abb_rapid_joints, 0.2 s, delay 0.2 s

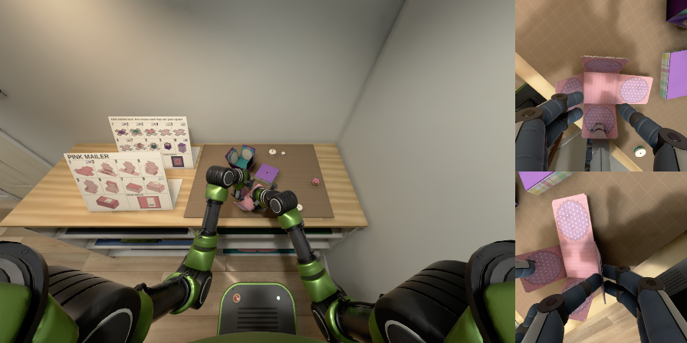R joints -23 -5 119 21 -62 151, 485 0 84, 24 16 -96, -61 -74 -28, 0, tips 0 -6 145, 12 8 146, -12 8 146. L joints -14 7 116 22 -80 156, 528 56 119, 8 -11 -99, 73 -67 13, 44, tips 0 31 146, 12 -30 146, -12 -30 147. Torso joints 628. Base. Head 0 52. Camera 108 1 807, 62 0 -79, 0 -100 0
T_ROB_R: MoveAbsJ [-23.3,-4.8,119.0,21.5,-61.9,151.1], vmax, fine, tool0;
T_ROB_R: g_MoveTo 0.0;
T_ROB_R: Set_thumb [0.0,-6.2,145.1];
T_ROB_R: Set_index [11.5,7.5,146.0];
T_ROB_R: Set_middle [-11.5,7.6,146.5];
T_ROB_L: MoveAbsJ [-13.9,6.5,115.7,22.1,-79.9,156.4], vmax, fine, tool0;
T_ROB_L: g_MoveTo 44.2;
T_ROB_L: Set_thumb [0.0,30.9,145.8];
T_ROB_L: Set_index [11.5,-30.3,146.4];
T_ROB_L: Set_middle [-11.5,-30.4,146.9];
Set_torso [627.7];
Set_base [0.0,0.0,0.0];
Set_head [-0.1,51.7];

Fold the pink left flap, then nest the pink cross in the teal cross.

T_ROB_R: MoveAbsJ [-25.4,-5.9,123.6,22.2,-64.4,137.4], vmax, fine, tool0;
T_ROB_R: Set_thumb [0.0,3.6,140.5];
T_ROB_R: Set_index [11.5,-0.3,142.4];
T_ROB_R: Set_middle [-11.5,-1.1,142.7];
T_ROB_L: MoveAbsJ [-20.3,29.0,86.5,11.9,-89.3,164.5], vmax, fine, tool0;
T_ROB_L: g_MoveTo 44.0;
T_ROB_L: Set_thumb [0.0,31.2,145.8];
T_ROB_L: Set_index [11.5,-29.8,146.9];
T_ROB_L: Set_middle [-11.5,-30.6,146.9];
